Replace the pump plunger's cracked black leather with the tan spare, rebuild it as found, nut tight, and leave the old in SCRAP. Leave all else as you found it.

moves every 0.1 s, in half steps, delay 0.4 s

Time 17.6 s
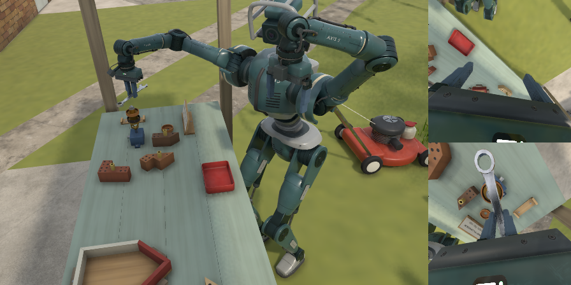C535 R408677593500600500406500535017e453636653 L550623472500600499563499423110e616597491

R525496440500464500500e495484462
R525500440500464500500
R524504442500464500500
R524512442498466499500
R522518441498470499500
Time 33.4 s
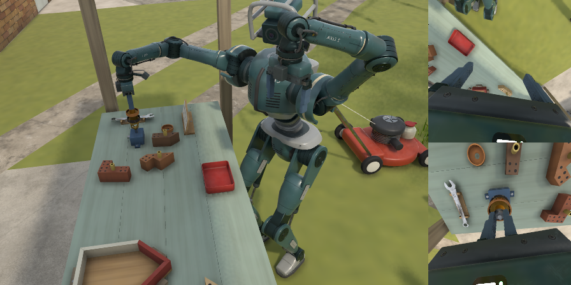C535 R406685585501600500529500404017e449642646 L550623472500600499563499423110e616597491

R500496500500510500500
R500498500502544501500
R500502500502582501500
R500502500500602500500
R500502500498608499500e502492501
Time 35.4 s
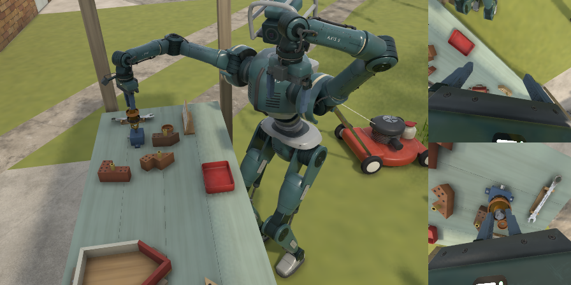C535 R406685585500600500444500583027e450639646 L550623472500600499563499423110e616597491

R502500501500608500500
R500500500500608500500
R498502499500606500500
R498500499500606500500e503494499
R500500500500608500500
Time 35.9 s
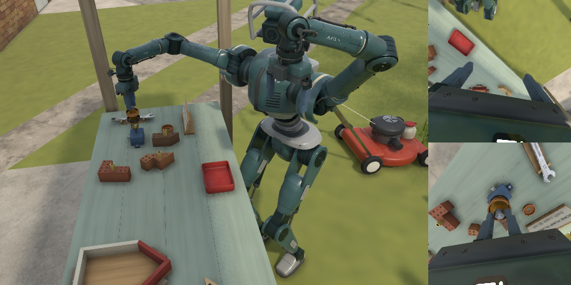C535 R406685585500600500540500592027e450638646 L550623472500600499563499423110e616597491

R500500500500608500500
R500500500500600500486e503492499
R500500500500562500500
R500500500500514500500
R500500500500458500500
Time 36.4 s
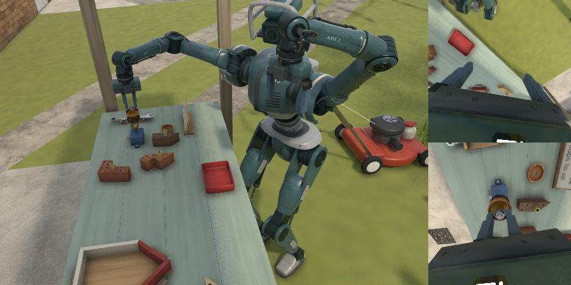C535 R406685585500600500599500515027e451636645 L550623472500600499563499423110e616597491

R500500500500414500500
R500498500500396500500
R500498500500394500500
R500498500500394500500e500500500
R500498500500392500500
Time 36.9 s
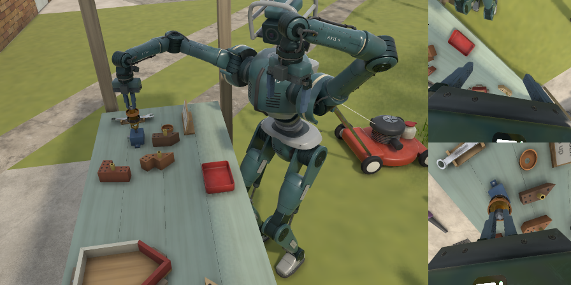C535 R406686585500600500600500500017e451636645 L550623472500600499563499423110e616597491

R500498500500392500500
R500498500500394500500
R500498500500394500500
R500498500500392500500e500500500
R500498500500392500500
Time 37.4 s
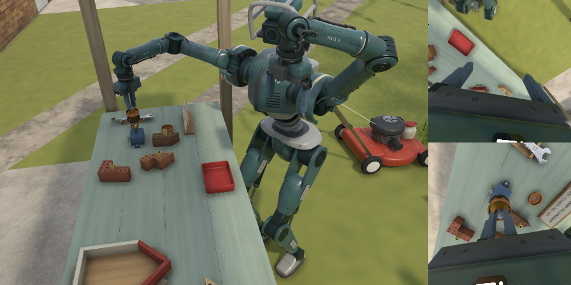C535 R406685585500600500562500578017e451637646 L550623472500600499563499423110e616597491

R500498500500392500500
R500496500500394500500
R500496500500394500500
R500496500500392500500e500500500
R500496500500392500500
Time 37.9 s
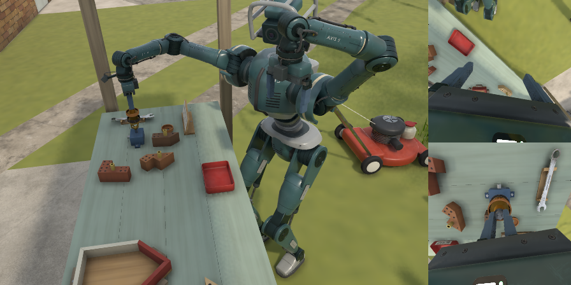C535 R406685585500600500457500590017e450638646 L550623472500600499563499423110e616597491

R500496500500392500500
R500496500500394500500
R500496500500394500500
R500496500500392500500e502496501
R500496500500392500500
